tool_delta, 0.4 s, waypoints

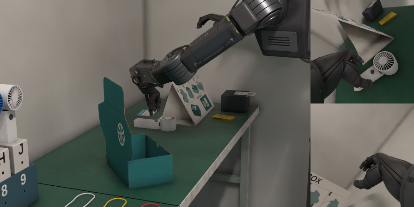R 204 212 2167, -64 70 31, -62 -71 34, 36, tips 12 15 105, 18 63 105, 3 64 105, -10 64 102, -23 66 92. L -11 499 1900, 0 100 0, -35 0 -94, 53, tips 13 -7 104, 17 -72 105, 3 -72 105, -11 -73 102, -23 -75 92. Base. Camera 1369, 0 24 97, 100 1 0

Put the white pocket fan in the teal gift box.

R500500500500500500499t500499499i500500500r500500500l499501500 L499500550500500500501t500500500i500500500m500500500r500500500 B500500500
